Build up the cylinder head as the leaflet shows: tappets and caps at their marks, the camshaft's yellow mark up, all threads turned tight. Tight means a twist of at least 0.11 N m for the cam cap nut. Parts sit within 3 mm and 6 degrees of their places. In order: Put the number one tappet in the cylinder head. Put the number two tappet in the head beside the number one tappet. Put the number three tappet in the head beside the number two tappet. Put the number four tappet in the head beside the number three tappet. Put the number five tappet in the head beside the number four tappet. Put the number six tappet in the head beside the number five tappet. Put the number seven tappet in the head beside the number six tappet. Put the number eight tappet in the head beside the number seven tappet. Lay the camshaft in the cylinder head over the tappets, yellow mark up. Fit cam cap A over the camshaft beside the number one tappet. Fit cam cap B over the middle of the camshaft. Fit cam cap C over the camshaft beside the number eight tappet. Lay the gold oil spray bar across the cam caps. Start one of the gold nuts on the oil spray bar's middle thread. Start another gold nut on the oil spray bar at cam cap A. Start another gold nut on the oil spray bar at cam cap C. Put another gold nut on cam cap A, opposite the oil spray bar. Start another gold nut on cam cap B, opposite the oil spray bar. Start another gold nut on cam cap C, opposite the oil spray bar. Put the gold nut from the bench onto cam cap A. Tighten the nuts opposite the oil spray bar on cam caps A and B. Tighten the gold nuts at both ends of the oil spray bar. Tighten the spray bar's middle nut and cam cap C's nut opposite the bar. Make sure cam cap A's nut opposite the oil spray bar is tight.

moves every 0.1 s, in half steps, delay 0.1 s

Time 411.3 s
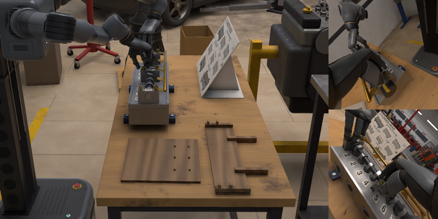C527 R480670690507600503585493553020t517529623i525564624m506565624r487540565e417602596 L481670743498600494518506598020t517471624i525435625m506435625r487460566e418610819

R504500497502436500500 L498502500498414498500r500500501e436464538
R504500497502446502500r500500501 L498502500500424498500
R502498498500452500500e505464515 L498498498500436498500
R502498498500458500500 L497498496500446500500
R502500500500460500500 L498500498500452500500
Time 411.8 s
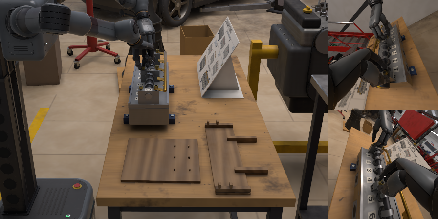C527 R481669690505600506548492587020t517529623i525565624m506565624r487540566e416595598 L481670743503600494452507588020t517471624i525435624m506435624r487460567e405602825

R502502500500458500500 L500500498500454500500
R502502498498454500500 L500500498500454500500
R500500498498448500500 L499500496500452498500
R500498500500434502500 L500500498500448498500
R500500502500422502500 L500500498500442500500
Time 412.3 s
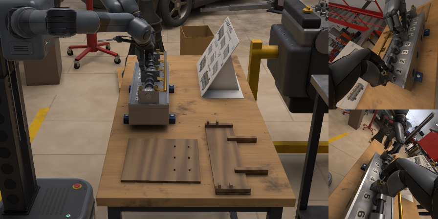C527 R481669689501600507502493600020t517529623i525565624m506565624r487540567e422602601 L480670742506600496419507558020t517471624i525435624m506435624r487460567e402604827

R502500502500408500500e556540556 L502500498500432500500
R504500499500398500500 L502500498500422500500
R504502501500394500500e564530591 L502500498500410500500e561524469
R502504502498394500500 L504502497500402500500
R502502502498394498500e550514604 L504502497502400500500
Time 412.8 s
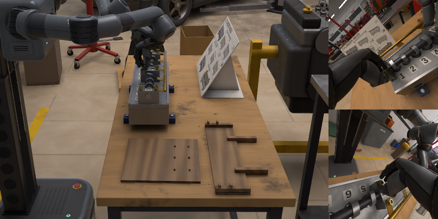C527 R481670690495600506421493561020t517529623i525565624m506565624r487540567e438612621 L481670742506600500401506485020t517471624i525435624m506435624r487460567e414611821

R502504502498400498500 L502502498502404500500
R502502500496438499500 L500500498502440500500
R500500498496478499500 L498500498
L496498499502496502500
hold
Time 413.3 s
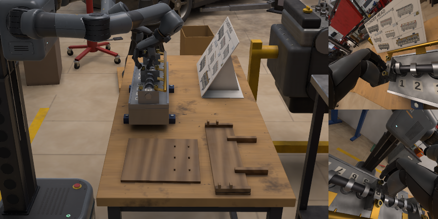C527 R481670690494600502402493518020t517529623i525565624m506565624r487540567e443613634 L481670742506600503418507443020t517471624i525435624m506435624r487460567e426615812

hold
R502504500500504500500t500501500i500499500m500498500 L502504502500504500500t500497500i500502500m500502500
R502504502500506500500t500503500i500497500m500496500 L502504502500506500500t500495500i500504500m500505500
R500502500500506500500i500497500m500496500 L500502500500508500500t500495500
R498502498500506500500t500503500i500496500m500496500 L498500498500508500500t500495500i500504500m500505500
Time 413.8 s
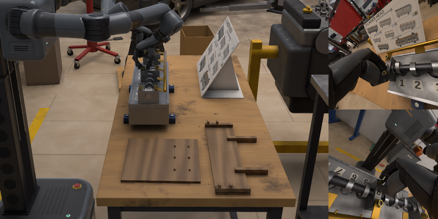C527 R482670690494600502403494522015t517531623i525562624m506562624r487540567e443613633 L481671742506600503416507446012t517467624i525438624m506439624r487460567e425615812

R498502498500508500500t500503500i500496500m500496500 L498500500500508500500i500504500m500504500
R500500500500512500500i500496500m500496500 L500500500500510500500t500499500i500501500m500500499
R500500500500522500500t500503500e496494482 L500500502500520500500t501490496i500503498m500503498r500500499
R500500500500536500500t500503500i500501500 L500500502500536500500t502481492i499507497m500507496r500500497
R498502498500564500500t500499500i500499500 L498500502498562500500t502479491i499509496m500509496
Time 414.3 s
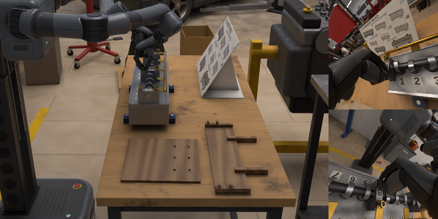C527 R482670690495600503408494539008t517534623i525559625m506558625r487540567e441612628 L481671742506600503408507462005t517464623i525441623m506442623r487460565e421614816

R498500498500590500500t501509497i500494498m500495498r500500499e462488414 L498500502498586500500t502476490i499510497m500510496r500500497
R498502498500602500500t503519493i499488496m500491495r500500497 L500500502500596498500t502474488i499511496m500512494r500500497e419464551
R498500498502604500500t504524490i499487495m500489494 L500500502500594498500m500513494r500500497
R498500498502600500500t504523491m500491495r500500497e439466421 L500500502498582500500r500500497
R496500499502594502500r500500497 L500500502498572500500t502476490m500512494r500500497
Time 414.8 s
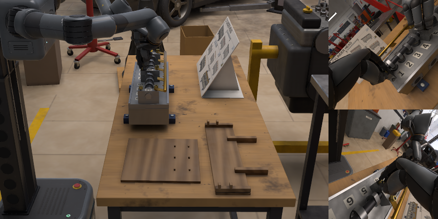C527 R482671690500600506474494596004t516536622i524558624m506555623r487540563e428606606 L480671742506600497409507541004t517462622i525442624m506442624r487460561e403606827

R496500499502584500500t504521492r500500497 L500500502498562500500t502478490i499510496
R496500501500572500500t505520493m500491496r500500497e459454472 L502500502500554500500t502479492i499509497r500499498
R496500501500558500500t505518493i499489496m500492496r500500497 L502500502500548500500t502481492i499508497m500511495
R496500501500548500500t504517494i499490497m500493497 L502500502500544500500m500510495r500499499
R496500503500542500500t504515495i499491497r500501498e485470497 L502500502500542500500t501482493i499508497r500499499
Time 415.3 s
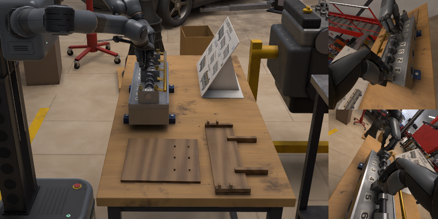C527 R481670689504600506537493593004t516536623i525558625m506555624r487540559e418596599 L481671743504600494440508580004t518462623i525442624m506442624r487459558e403602826

R496500503500540500500t504514495m500494497 L502500500500544500500t501483493i499507497r500499499
R496500503500538500500t504513496i499491497r500501499 L502500500502550500500r500499499
R496500503500540500500t503512496i499492497m500495497r500501499 L502500500502556500500
R496500503500548500500t503511496r500501499 L502500500500566500500t500482493i499509497
R497500505500556500500t503511497m500496498r500501499 L502500500500578500500t500480492i499510497m500511495e559526467
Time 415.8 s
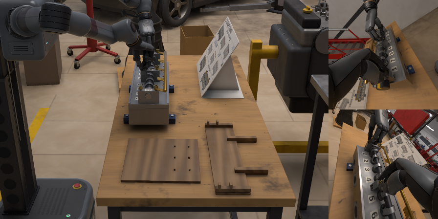C527 R481671689506600504570493571005t516536623i525559625m506555624r487542557e416597597 L481671743502600493486508599004t518462623i525441623m506442624r486457557e411605823

R497500505502566500500t503512496m500495497 L502498500500590502500
R497500507502578500500t504514495i499491497m500494497 L502498500500598502500
R497500507500590500500e549518541 L502500500500602500500t500480492e578530433
R497500507500598500500t504515495 L502500498500604500500t500482493i499508497m500510495
R500500508500602500500i499490496e571514579 L502500498502604500500t500483493m500509495
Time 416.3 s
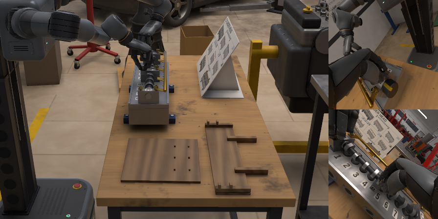C527 R481671690508600500600492502005t516536623i525559625m506555624r486543556e425603604 L481671743495600493569508572004t518462623i525442624m506443624r486457557e430613807

R502500508500596498500e567512586 L502500498502596500500t500484494i500507498
R501500506498560498500e541506561 L500500500502562500500
R499498506498522500500i499491497 Lt499485494m500508495
R499498506500504500500 L498500500
Lt498486495i500507497
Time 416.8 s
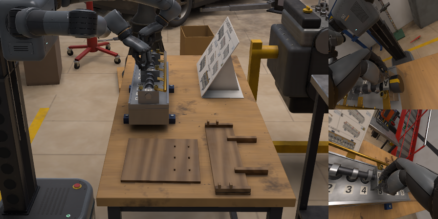C527 R481671690507600497590492456005t516536623i525559625m506556624r486543556e434605616 L482671742494600496594507534004t518462623i525441624m506442624r486457557e437615796

Rt503511497i499492498m500495498 Lt499490497i500505498m500506497
R501498504500496500500t501504499i500497499m500498499 L498498500502498502500t500496499i500502499m500502499
R501498504500494500500t500499500i500501500m500501500 L498498502502496502500t500501500i500499500m500499500
R501496506500492500500t500499500 L498498502502494500500i500498500m500498500
R501494506500490498500t500498500i500502500m500503500 L498496502500492500500t500501499i500498500m500497500
R501494504500484498500t500498500i500502500m500502500 L498496502500484500500t500501499i500498500m500497500
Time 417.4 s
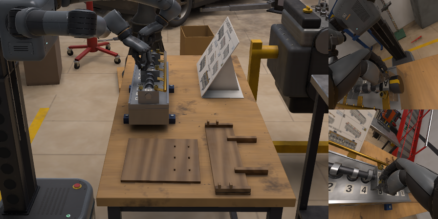C527 R481670690507600497591492460008t516534623i525560625m506557624r486543556e434605615 L481670742494600497593507537008t518465623i525439624m506441624r486457557e436615797

R500496500500470500500t501495500i500505500m500506500r500499502 L498496502500470500500t500504500i500496500m500495500r500501502
R498498498500440500500m500507500r500499505 L498498502502440500500t499506501r500501505e470486545
R497498496500410500500m500507500r500499505 L496500503502412500500m500497501r500501505
R497498495500400500500m500502500r500499506e433484430 L494498501500398500500r500501506
R497498495500402500500r500499505 L494498501498396500500r500501505
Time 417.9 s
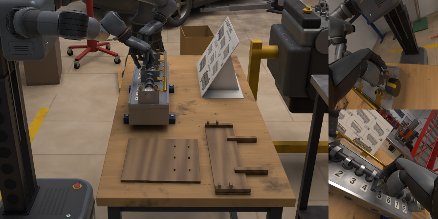C527 R481670690508600500599493513020t517529623i525565625m506566624r487541561e422602601 L481670743496600495561507579018t517470623i525435624m506436624r487459561e426611811

R499498496500412500500r500499504 L496500501498398500500r500501504e425466562
R504500497502424500500 L498500500500402500500
R504500499502436500500r500500501 L498500500500414500500r500500501
R504498497502446500500r500500501 L498500500500426500500
R502498498500454500500 L498500498500438498500
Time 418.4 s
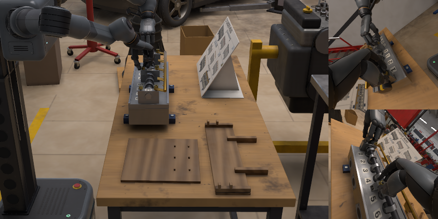C527 R481670690506600505569493572020t517529623i525565625m506565624r487540566e416597597 L481670743501600493484507598019t517471624i525435624m506435625r487460566e411604823

R502500500500458500500 L498500498500446498500
R500500500500462500500 L498500498500452498500
R502500498498462500500t500500501 L500500498500456500500
R502500498498456500500 L500500498500456500500
R500500500500446500500 L500500498500454500500
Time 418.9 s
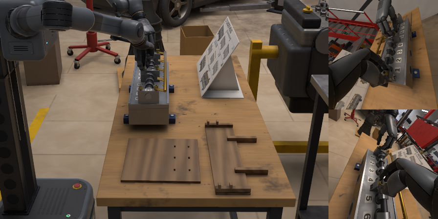C527 R481669689504600506532493595020t517529624i525565625m506565624r487540567e419596600 L481670743504600495435507576019t517471624i525435624m506435625r487460566e402601826

R500500500500434500500e535538521 L500500498498448500500
R500500500500422502500 L500500498500442498500
R502500502500408502500 L500500498500432498500e521516492
R502502502500398500500 L502500498500422500500
R502502502498392500500e564528593 L504500497500412500500
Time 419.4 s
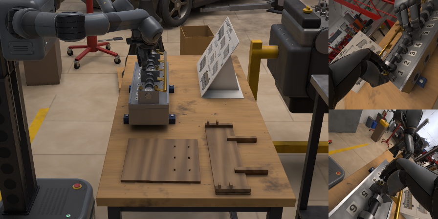C527 R481669690498600507461493592020t517529624i525565625m506565624r487540567e432608611 L480670742506600498405507530019t517471624i525435624m506435625r487460566e406606825

R504504499498392500500 L504502497500402500500
R504504501498392498500 L502502498500398500500e589526439
R502504502498400498500e536508597 L501502496502404500500
R500500500496438499500 L499500496504438501500
R500500498496478499500
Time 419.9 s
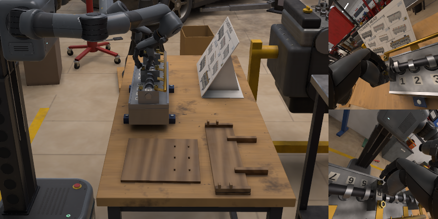C527 R482670690493600503403493522020t517529624i525565625m506565624r487540567e443611634 L481670742506600502416507447019t517471624i525435624m506435625r487460566e425612812

hold
L498498500500500500500
hold
Rt500504500i500496500m500498501 L502500500t500497500i500501501m500503500
R502502500500502500500t500506500i499494500m500496501 L502502500500504500500t500495500i500503501m500505500
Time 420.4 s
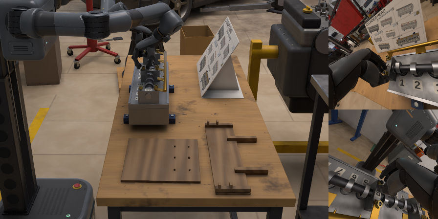C527 R482670690494600501402494519020t517529624i525565625m506565624r487540567e443611634 L481670742506600503418507443019t517471624i525435624m506435625r487460566e426612811

R500504500500506500500t500506500i499494500m500495500 L500502500500506500500i500504500m500505500
R498504500500508500500t500505500i500495500m500494500 L498502500500506500500t500496500i499506500m500505500
R500504498500506500500t501504499i500497499m500498499 L498502500500508500500t500498499i500503499m500502499
R500504498500508500500t501509497i500495498m500497498r500500497 L500502500500508500500t501488496i499507498m500506497r500500499
R500504500500512500500t502511496i500494497m500497498 L500500500500510500500t501484495i499509497m500507497r500500497
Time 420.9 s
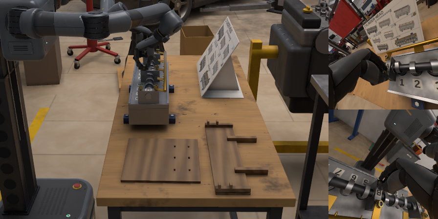C527 R482670690494600502403494523008t516535624i525560625m506559624r487540567e442612633 L481671742506600503415507448008t517466623i525440625m506442624r487460566e425612812

R500502500500520500500t502509497r500500497 L500500500500520500500t501490497i500506498m500504498
R498502500500536500500t502512495i499491497m500497498r500500497 L500500500500536500500t502487496i499507498m500506498r500500497
R498502498500568500500t503515494i499489496m500495497r500500497e477490437 L500500502498564500500t502485495m500506497r500500497
R498502498500596500500t503518493r500500497 L498500502498588500500
R496500499502604502500t505520493i499488496m500495498r500500497 L498500502500596500500t501484494i499507497m500506497r500500497
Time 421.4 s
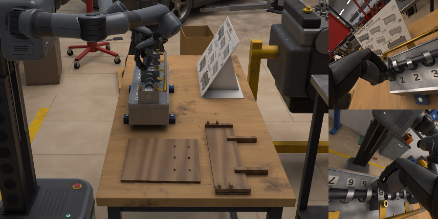C527 R482671690496600503421495560004t515537622i525559624m506556622r487540561e437610620 L481671742506600501402506484005t518464623i524442624m506443624r487460562e413609822

R496500499502602502500t505521491i499487495e443472410 L498500502500596500500t501484494m500507496e432468535
R496500501502592500500t506522491i499487495m500494498r500501497 L498500502498586500500i499508497m500508496r500499497
R494500501502580500500t506521492 L500500502498574500500
R495500503502568500500e457464462 L500500502498562500500r500499498
R496500503502560500500t506519493i499488496m500496498r500501499 L500500502498554498500
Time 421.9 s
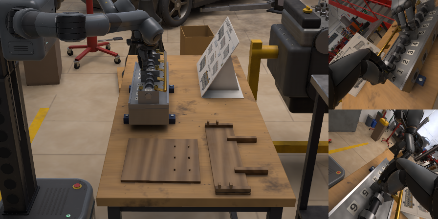C527 R482671689500600507494494600003t515537623i525559624m506555622r487541557e423602602 L481671742505600496420506559004t518463623i525442624m506443624r487459558e402602827

R496500503500552500500t506517494i499489497m500498499 L500500500500548498500
R496500503500548500500t506516494i499490497r500502499 L500500500500546500500r500499499
R496502503500544498500t505515495e484460499 L500500500500542500500
R496502503500542498500t505513496i499492497m500499500 L500500500500538500500t500486495
R497500505500538500500t505512496 L500500500500536500500
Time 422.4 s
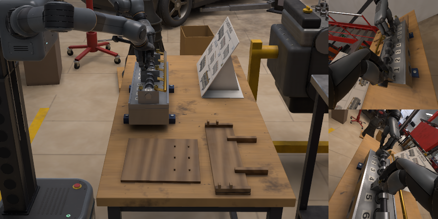C527 R481670689504600506540493591004t516537623i525559625m506555622r486543556e417592600 L481671743504600493452508587004t518463623i525441624m506443624r486458556e405600825

R497502505500536500500m500500499 L500500500502536500500
R497502505500540500500t505512496i499493497m500500499 L500500500502540500500t499488496i499507497m500507496e524508489
R497502505500546500500 L500500500500544500500t499490497i500506498m500506497
R497502505500556498500t505514495i499491497m500498500 L500498500500552500500t499488496i500507498m500507497
R497500507500568498500t505518493i499489496m500496499 L500498502500564500500t500485494m500507496
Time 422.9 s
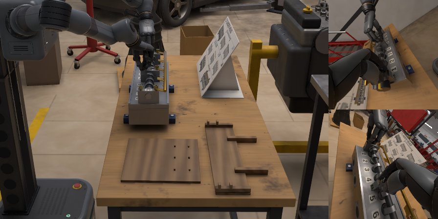C527 R481671689505600505573493568005t516536623i525559624m506556622r486543556e416596597 L481671743501600493487507599005t517464623i525442624m506443624r486457556e412604821

R499500506500584498500t505520492i499488495m500495498e533526522 L502500502500578500500e561528459
R502502508500596498500t505519493i499487496 L502500502500590500500t501487495
R502500508500604498500e570514571 L502498500500596500500
R504500507500610498500e575508589 L502498500500600500500
R504500507498612498500e574512601 L502500500500602500500
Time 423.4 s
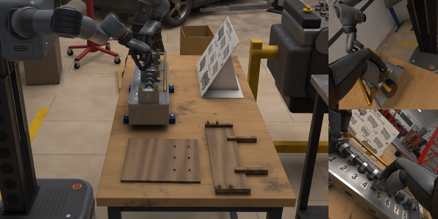C527 R481671690507600500599493489004t516537623i525559625m506555622r486543556e430601610 L481671742496600493562508578005t517464623i525442624m506443624r486457556e430611807

R503500505498604500500t505517494i499490496m500498500e559514598 L502500500502596500500t500486495m500508496
R503500505498564500500t505516495 L502500500502560500500
Rt505512496i499492497m500500501 L500500500502522500500
R503500504498504498500t505511497
hold
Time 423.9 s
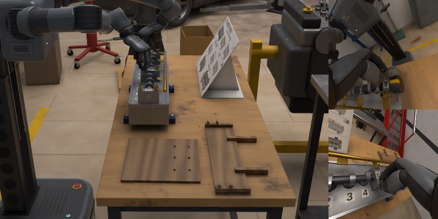C527 R481670690506600496576493435004t516536623i525559625m506556623r486543556e438603623 L481671742493600496594508533003t518463623i524442624m506445623r486457556e437614796

hold
hold
Rt504510497i499492498
R503500504500498500500t502506498i500495498 L500500502502498500500t500492497i500504498m500503498
R503498504500496500500t500501500i500499500 L500498502502496500500t500499500i500501500m500501500
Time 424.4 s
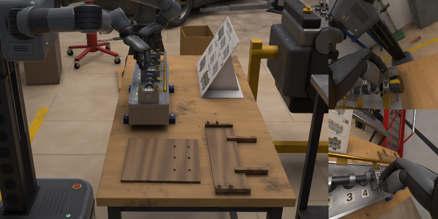C527 R481670690506600496575492435005t517536623i525559625m506555623r486543556e438603623 L481671742493600496594508533003t518463623i524442624m506445623r486457556e437614796

R503498504500492500500t500499500i500501500m500501500 L500496502502494500500t500501500i500499500m500499500
R503496504500492500500t500499500i500501500m500502500 L500496502500492500500t500501500i500499500m500499500
R503496504498490498500t500498500i500502500m500503500 L500496502500488500500t500501500i500498500m500498500
R500494502498482498500t500498500i500502500m500503500 L500496502500482500500t500502500i500498500m500497500
R500496500500462500500t501494500i500504500m500506500r500499503 L498498502500464500500t500505500i500495500m500493500r500501503e481488528
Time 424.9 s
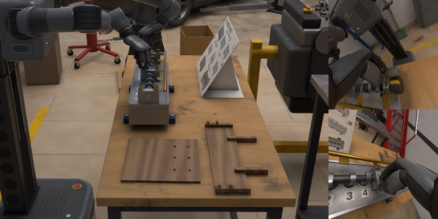C527 R481670691507600496580492441010t516534624i525562625m506559623r486543556e437602621 L481670742493600496591508541008t518466623i525439625m506443623r486457556e436613798

R500498498500428500500t501495500m500507501r500499505 L496500503502430500500m500493501r500502506
R497500496500402500500m500506501r500499505 L496500503502404500500m500495501r500502508
R495500497500394500500m500502501r500499505 L494498501500396500500t499502500e428474578
R497498496502394500500r500499505e429488425 L494498501500396500500r500500504
R499498494502402500500r500499504 L496498499498398500500
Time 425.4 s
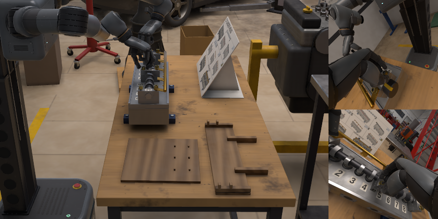C527 R481670691507600500599493514020t517529624i525565625m506566624r487542563e422600601 L481670743497600494538507592019t517471623i525435625m506435624r487460564e421607816

R501498496502412500500r500499503 L498500498498406498500r500500502
R502500498500424500500 L498502500500418498500
R502500500502436500500 L498500500500430500500
R504498497502448500500e497458513 L498500500500440500500
R504498497500456500500 L500500498500448498500
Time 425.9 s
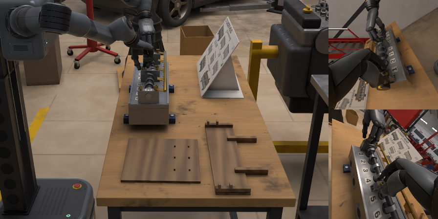C527 R481670690505600505564493576020t517528624i525565625m506565624r487540566e416592598 L481670743502600494462506592020t517471623i525435625m506435624r487460567e406600824

R502498500500462500500 L499500496500454498500
R500500500500464500500 L498500498500458500500
R500500498498462500500 L498500498500456500500
R500502498498456500500 L500500498500452500500
R500502500500446500500 L502498498500448498500
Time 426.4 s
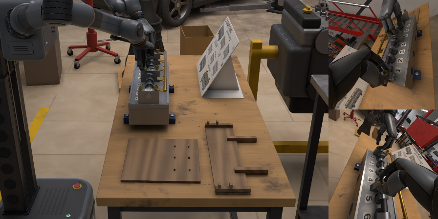C527 R481669690504600506532493594020t517528624i525565625m506565624r487540566e419593601 L480670743505600496427506568020t517471623i525435625m506435624r487460567e402601826

R502500500500434500500 L502500498500442498500e510512498
R502500500500420500500 L502500498500430500500
R502500500500408500500e555548550 L502500498500418500500
R502502500498398500500 L501500496500408500500
R504502501498392500500e566532593 L504502497500400500500e584522450
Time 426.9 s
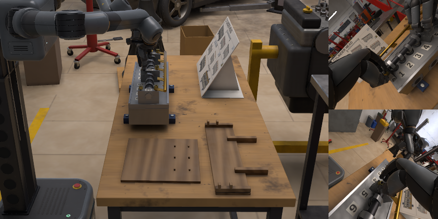C527 R481669689499600507462493592020t517528624i525565625m506565624r487540566e432606611 L480670742506600499401507509020t517471623i525435625m506435624r487460567e411606823

R504504501498392500500 L504502497502396500500
R502502502498408500500 L502502498502410500500
R500504500498450500500 L500500498502452500500
Re508496519 L498498498502486502500
R498498498498498498500 L496498499
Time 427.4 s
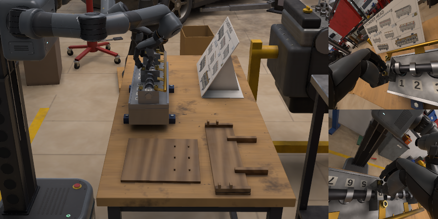C527 R482670690494600505410493543020t517529623i525565625m506565624r487540566e441610628 L481670742506600503418507443020t517471623i525435625m506435624r487460567e426610811

hold
L500502500500500500500
R502502500
L500500500
hold
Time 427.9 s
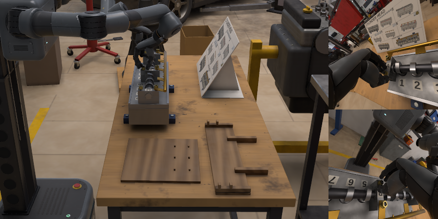C527 R482670690495600504410494543020t517529624i525565625m506565624r487540566e441610628 L481670742506600503418507443020t517471623i525435625m506435624r487460567e426610811

hold
R498500500 L498498500
hold
hold
R500500498500502500500t500501500i500496499m500498500 L500500500500502500500i500502500m500501501
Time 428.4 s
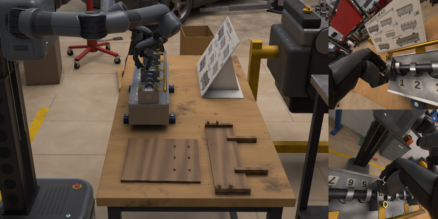C527 R481670690495600503410494543020t517529624i525565625m506565624r487540566e441610628 L481670742506600503418507443020t517471623i525435625m506435624r487460567e426610811

R498502498500506500500t500505500i499493499m500495500 L500502500500506500500t500496501i500505500m500504501
R498502500500508500500 L498504500500508500500m500505500
R500502500500506500500t500505500i500496500m500495500 L498502500500508500500t500496500i499505500m500506499
R500502500500508500500t500505500i500501500m500496500 L500500500500508500500t500496500i500502500m500502500
R498500500500512500500t500503499i500499499m500499499 L500500500500510500500t501492498i500504499m500503499r500500499
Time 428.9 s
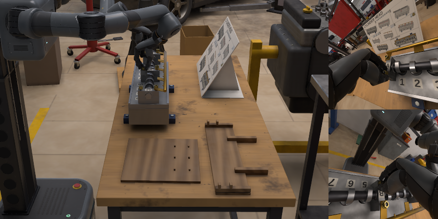C527 R481670690495600504413494549009t517534624i525559625m506559625r487540566e440610626 L481670742506600503414507449010t517467624i525439625m506441624r487460567e425610812

R498500500500520500500t501511496i500494498m500496498r500500498 L500500500500520500500t502484494i499509496m500506496r500500497
R498502500500536502500t502517493i499490497m500494496r500500497 L498500500500536500500t502483493i499509496m500508496e470486524
R498500500500566500500t502511496i499494498m500496498e467482439 L498500502500566500500t501489496i500506498m500504498r500500497
R496500501500594500500t502514495i499493497m500495497r500500497 L499498504498594500500t502485494i499508497m500506497r500500497
R496500501502602500500t502517493i499491496m500494497r500500497e440464416 L497498505498602500500t503478490i499511496m500508496r500500497
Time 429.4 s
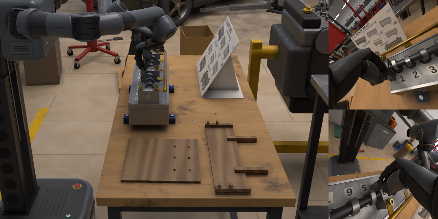C527 R481671689497600505447494585004t517536622i524558624m506556623r487540563e433607613 L480671742506600500400506495003t517463622i525442624m506444623r487460563e413606822

R496498501502598500500t503521492i499490496m500493497 L499498504498598498500t503477490m500509496r500500497
R496498503500584500500t504524489i499488495m500492496r500500497 L498498502498586498500i499513495m500510495r500500497
R498498502500572500500t504526488i499487495m500490495 L500498502498574500500
R498498502502560500500i499486495m500489495r500501497 L500498502498562500500t502480491m500510495r500499498
R498498502502552498500t504524489i499487495m500490495e476452495 L500498500500552498500t502481492i499512496m500509496r500499498e503476493
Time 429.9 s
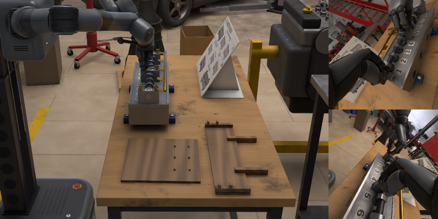C527 R481671689502600507520493598002t516538622i524557624m506556623r487541559e420596601 L480671743504600495425507565002t517461622i525442624m506444623r487459559e402600826

R498498502500546498500t504523490i499488496m500491496r500501498 L500498500500546498500i499511496
R500498502500540500500t503521491i499489496r500501499 L500498500500542500500t501482493m500508496r500499499
R500498502500536500500t503520492i499490496m500492496r500501499 L500498500500538500500t501484494m500507497
R498500502500536500500t503518493i499491496m500493497r500501499 L500498500502536500500t501485494i499509496r500499499
R499500504500538500500t503516494i499491497m500494497 L500498500502538500500i499509497m500506497
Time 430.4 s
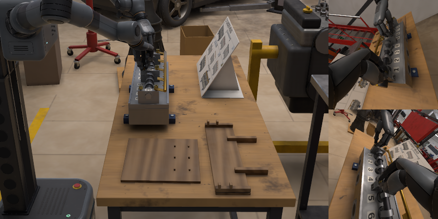C527 R481670689505600506555492583003t516537622i524557624m506556623r486542557e417588601 L481671743503600493455507589003t517462622i524442624m506444623r487458557e405598824

R499500504500544500500t503515494i499492497 L500498500500544500500t500491497i500505498m500503498r500499499
R499500504498556500500t503515495m500495498 L500498502500556500500
R499500504498570500500 L500498502500570500500t500488496i500507498m500504498
R499500504500584498500i499493497e530524518 L500498500500586500500t501485494i499508497m500506497e564530462
R501500504500598498500 L502498500500598500500t501483494i499509497m500507497
